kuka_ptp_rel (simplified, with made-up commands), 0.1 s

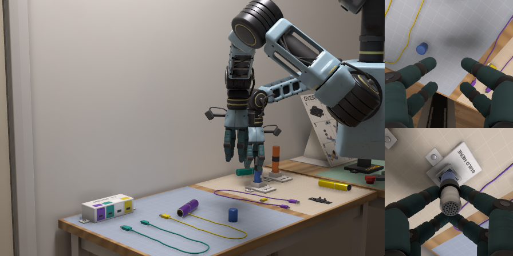R joints 96 65 -109 115 -94 76 112, 423 -267 79, 0 0 -100, -47 88 0, 19, tips 18 -16 130, 19 19 131, -19 5 127, -19 -5 127. L joints 131 6 -128 103 -49 57 -13, 403 -1 171, 0 0 -100, 13 -99 0, 29, tips 19 22 131, 19 -23 131, -19 -23 131, -19 23 131. Torso joints 664. Base. Camera -50 1586 536, 34 -92 -17, -94 -35 1

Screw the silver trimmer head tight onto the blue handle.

R: PTP_REL {A1 0.01, A2 -0.10, A3 0.01, A4 -0.02, A5 0.01, A6 0.03, A7 0.08}
R: GRIP(4.1)
R: SET_thumb({thumb_x -0.1, thumb_y -6.2, thumb_z 3.3})
R: SET_index({index_x 0.0, index_y 9.5, index_z 6.0})
R: SET_middle({middle_x 0.0, middle_y 6.1, middle_z 4.0})
R: SET_ring({ring_x 0.0, ring_y -6.1, ring_z 4.0})
L: PTP_REL {A1 -0.06, A2 2.41, A3 -1.16, A4 0.57, A5 -0.82, A6 0.20, A7 -1.75}
L: GRIP(29.7)
